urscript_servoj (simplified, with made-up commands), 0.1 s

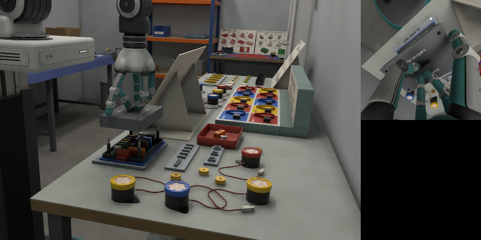R joints 8 15 136 -1 28 -6, 416 -52 944, 1 -1 -100, 100 -1 1, 11, tips 0 -16 146, 89 -29 145, 7 10 146, -7 10 146, -90 -29 145. Torso joints 734. Base. Camera 758 -904 1168, -24 93 -28, 97 26 4
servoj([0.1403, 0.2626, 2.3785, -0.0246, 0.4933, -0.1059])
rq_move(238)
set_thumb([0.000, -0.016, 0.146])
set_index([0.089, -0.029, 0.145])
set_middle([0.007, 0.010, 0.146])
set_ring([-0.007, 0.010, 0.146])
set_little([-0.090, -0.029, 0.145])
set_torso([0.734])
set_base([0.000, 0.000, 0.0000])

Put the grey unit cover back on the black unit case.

servoj([0.1153, 0.3001, 2.3885, -0.0083, 0.4458, -0.0953])
rq_move(255)
set_thumb([0.000, -0.008, 0.142])
set_middle([0.003, 0.003, 0.143])
set_ring([-0.003, 0.005, 0.142])
set_base([0.000, 0.000, 0.0001])
